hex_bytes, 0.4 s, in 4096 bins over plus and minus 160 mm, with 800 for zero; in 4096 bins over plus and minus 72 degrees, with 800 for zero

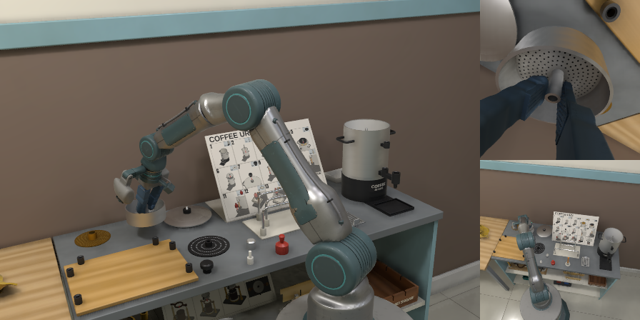R -332 632 1381, -32 91 27, -64 0 -77, 17. Base. Camera 1550, -1 33 94, 100 4 0

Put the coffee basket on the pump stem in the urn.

8BE48750C84C8038B1FEB800800800
